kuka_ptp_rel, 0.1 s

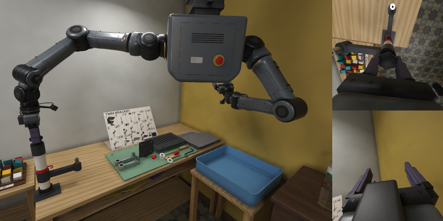R joints -44 20 -10 138 19 20 3, 376 -237 1286, 92 8 39, 6 -100 6, 94. L joints -37 101 -98 77 48 18 -131, -108 753 1057, 1 0 -100, -84 -54 -1, 44. Torso joints 717. Base. Camera -833 189 1394, 96 -3 -26, -3 -100 2

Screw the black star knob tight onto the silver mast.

L: PTP_REL {A1 -1.45, A2 -0.09, A3 1.00, A4 -0.22, A5 0.48, A6 -0.08, A7 -10.31}
L: GRIP(59.5)
